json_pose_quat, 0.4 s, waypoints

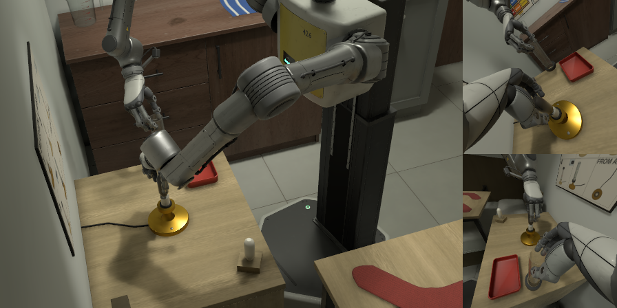R 522 -188 188, -32 34 -88, 73 68 0, 34, tips 14 25 134, 25 75 136, 6 75 135, -11 46 61. L 610 36 154, 1 0 -100, 10 100 0, 38, tips 14 -23 134, 25 -78 135, 7 -78 135, -11 -43 71. Base. Camera 984 1162 1228, -36 -68 -64, -86 50 -5
{"right": {"position": [0.522, -0.188, 0.188], "rotation": [0.224, -0.387, -0.890, -0.096], "gripper": 0.034, "thumb": [0.014, 0.025, 0.134], "index": [0.025, 0.075, 0.136], "middle": [0.006, 0.075, 0.135], "ring": [-0.011, 0.046, 0.061]}, "left": {"position": [0.610, 0.036, 0.154], "rotation": [0.005, 0.050, 0.999, 0.000], "gripper": 0.038, "thumb": [0.014, -0.023, 0.134], "index": [0.025, -0.078, 0.135], "middle": [0.007, -0.078, 0.135], "ring": [-0.011, -0.043, 0.071]}, "base": [0.000, 0.000, 0.000]}

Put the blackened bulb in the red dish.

{"right": {"position": [0.522, -0.188, 0.189], "gripper": 0.020, "thumb": [0.016, 0.047, 0.128], "index": [0.025, 0.064, 0.133], "middle": [0.006, 0.064, 0.131], "ring": [-0.011, 0.045, 0.061]}, "left": {"position": [0.610, 0.038, 0.154], "rotation": [-0.001, 0.478, 0.878, -0.002], "index": [0.025, -0.077, 0.135]}}
